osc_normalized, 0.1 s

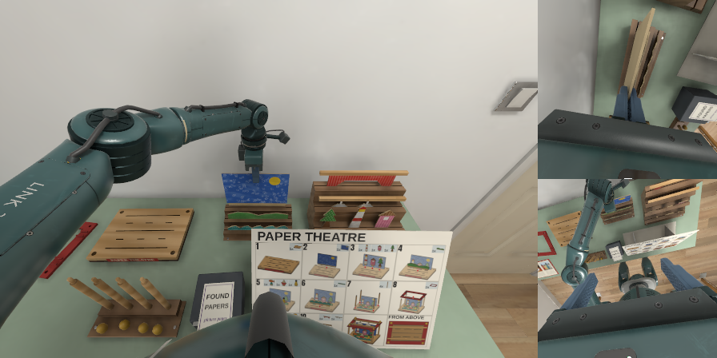R 417 -5 662, 0 0 -100, 0 -100 0, 110. L 598 40 208, 1 0 -100, -100 0 -1, 2. Base. Head 0 41. Camera 114 0 630, 75 0 -66, 0 -100 0

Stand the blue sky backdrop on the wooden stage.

[0.000, 0.000, 0.000, 0.000, 0.000, 0.000, -1.00, -0.001, 0.119, 0.039, 0.000, 0.000, 0.000, 0.99, 0.000, 0.000, 0.000, 0.000, 0.000]
